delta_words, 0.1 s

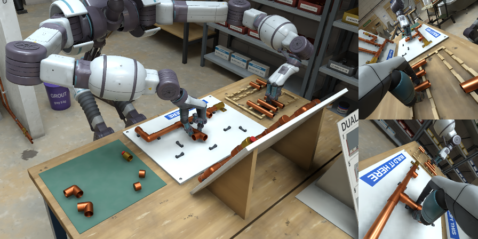R 93 771 1041, 15 97 -19, 80 0 60, 9, tips 22 37 153, 23 78 155, 9 56 79. L 457 777 1304, 1 100 0, 72 0 70, 13, tips 21 -34 153, 23 -82 155, 9 -54 93. Base. Camera 1607, 2 57 82, 100 -4 0

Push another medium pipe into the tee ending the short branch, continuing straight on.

R left 2 down 1 away 3 tipaway 1 tipleft 1 close 9t501515496i502483495m500499501 L right 0 tipaway 0 open 1t500500500i500500500m500500500 B500500500
